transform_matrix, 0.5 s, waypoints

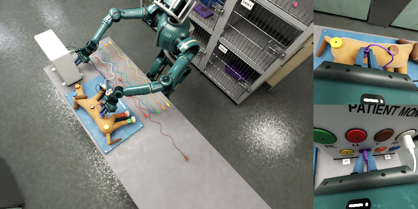R 755 -263 78, 74 -12 -66, 14 -93 34, 13. L 755 275 133, 71 5 -71, 6 -100 0, 13. Base. Camera 766 856 1266, -29 -36 -89, -85 52 7
right matrix: 0.654 0.142 0.743 0.755 0.344 -0.931 -0.124 -0.263 0.674 0.337 -0.658 0.078; gripper: 0.013
left matrix: 0.706 0.062 0.705 0.755 0.042 -0.998 0.046 0.275 0.707 -0.003 -0.708 0.133; gripper: 0.013
base: 0.000 0.000 0.000

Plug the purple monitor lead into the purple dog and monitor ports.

right matrix: 0.658 0.138 0.741 0.754 0.340 -0.932 -0.129 -0.263 0.673 0.336 -0.659 0.079; gripper: 0.028
left matrix: 0.708 0.061 0.703 0.755 0.040 -0.998 0.046 0.275 0.705 -0.004 -0.709 0.136; gripper: 0.023
base: 0.000 0.000 -0.001
